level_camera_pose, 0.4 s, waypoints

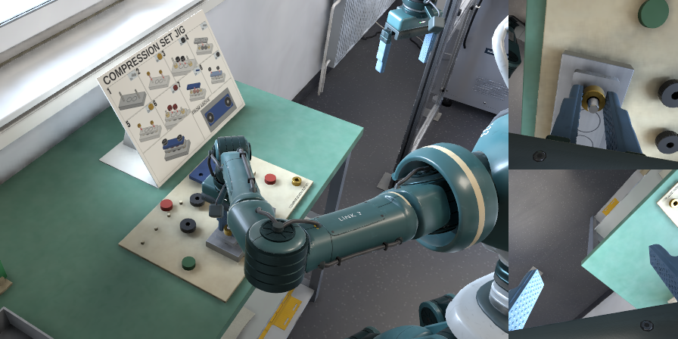R 365 607 1044, 0 100 0, -90 0 -43, 110. L -7 861 756, 0 100 -1, -86 1 50, 23. Base. Camera 933, 4 67 74, 100 -5 0
R591652511500600500410500457110 L498715439500600499414501550023 B500500500

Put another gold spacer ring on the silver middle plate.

L498716439500600499414501550038
